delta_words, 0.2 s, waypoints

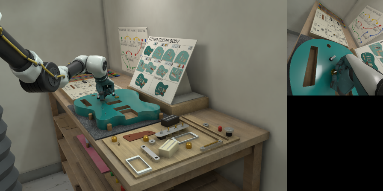R -220 380 1179, 0 100 0, 3 0 100, 6, tips 17 32 107, 18 62 108, 7 45 75, -10 41 67, -21 40 60. Base. Camera 1272, -2 30 95, 100 7 0

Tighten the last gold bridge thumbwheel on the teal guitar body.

R left 2 down 1 away 1 tipaway 0 open 4t503496500i500503500m500500500r500500499l500500500 B500500500
